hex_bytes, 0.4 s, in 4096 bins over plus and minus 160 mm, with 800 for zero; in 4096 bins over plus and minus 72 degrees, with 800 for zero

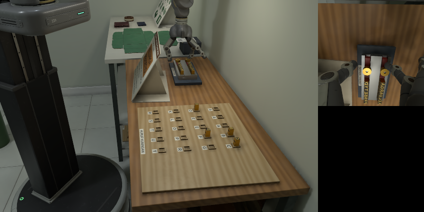R 109 486 1272, 0 100 0, 100 0 9, 77, tips 0 -51 176, 30 124 157, 0 49 178, -30 125 157. Base. Camera 1372, 0 53 85, 100 0 0

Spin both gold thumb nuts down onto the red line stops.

7069A78008008008008338007F18018008008008007F18018008008008028007FD
